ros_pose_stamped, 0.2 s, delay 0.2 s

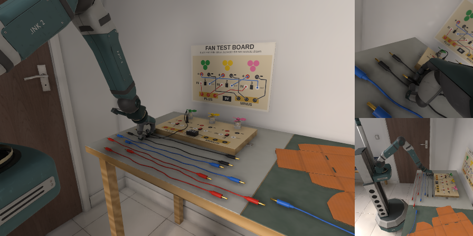R 649 -12 -2, 11 15 -98, 96 -27 7, 5, tips 18 33 105, 18 63 108, 7 43 74. Base. Camera -124 -415 364, 90 30 -31, 31 -95 -3
pose: {position: {x: 0.6494, y: -0.0116, z: -0.0020}, orientation: {x: -0.791, y: -0.605, z: -0.090, w: 0.027}}
gripper: {position: 0.0050}
thumb: {thumb_x: 0.0178, thumb_y: 0.0329, thumb_z: 0.1055}
index: {index_x: 0.0177, index_y: 0.0626, index_z: 0.1079}
middle: {middle_x: 0.0065, middle_y: 0.0433, middle_z: 0.0744}
base: {forward: 0.0000, left: 0.0000, turn_left: 0.000}

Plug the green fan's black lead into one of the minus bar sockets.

pose: {position: {x: 0.6475, y: -0.0117, z: -0.0041}, orientation: {x: -0.798, y: -0.596, z: -0.070, w: 0.050}}
gripper: {position: 0.0080}
thumb: {thumb_x: 0.0168, thumb_y: 0.0295, thumb_z: 0.1078}
index: {index_x: 0.0182, index_y: 0.0625, index_z: 0.1082}
middle: {middle_x: 0.0065, middle_y: 0.0433, middle_z: 0.0746}
